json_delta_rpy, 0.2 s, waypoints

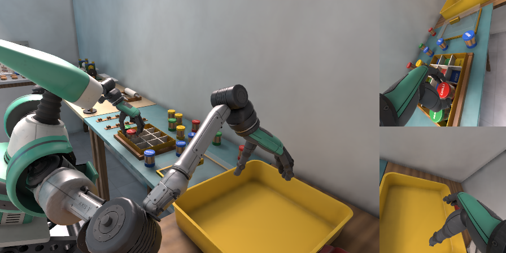R 550 -471 189, 0 0 -100, 87 -50 0, 96, tips 15 -12 123, 21 106 124, 4 106 125, -13 107 122, -28 104 102. L 464 179 60, 0 1 -100, -76 65 1, 46, tips 15 -16 124, 24 -76 125, 6 -77 125, -10 -41 59, -22 -41 54. Base. Camera 81 -819 541, 53 75 -39, 83 -56 4

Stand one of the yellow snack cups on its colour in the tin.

{"right": {"position": {"x": 0.0, "y": 0.0, "z": -0.1}}, "left": {"position": {"x": 0.3, "y": 0.0, "z": 5.6}, "thumb": {"thumb_x": 0.1, "thumb_y": 0.3, "thumb_z": 0.0}, "index": {"index_x": 0.0, "index_y": -0.3, "index_z": 0.0}, "middle": {"middle_x": 0.0, "middle_y": 0.3, "middle_z": 0.0}, "ring": {"ring_x": 0.9, "ring_y": 1.1, "ring_z": 4.2}, "little": {"little_x": 0.5, "little_y": 1.5, "little_z": 3.0}}}
